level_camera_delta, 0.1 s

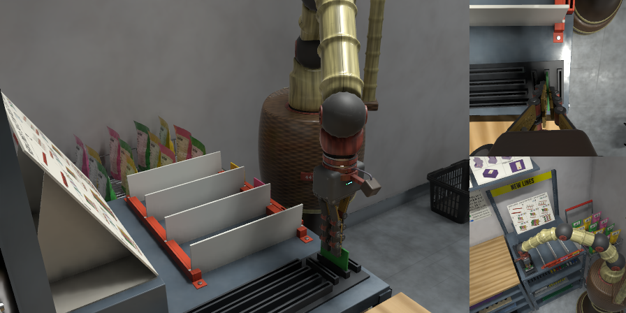R 187 533 757, 1 100 1, 83 -1 56, 3. Base. Camera 600, -1 40 92, 100 3 0

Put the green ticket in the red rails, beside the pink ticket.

R499456503500500500497 B500500500
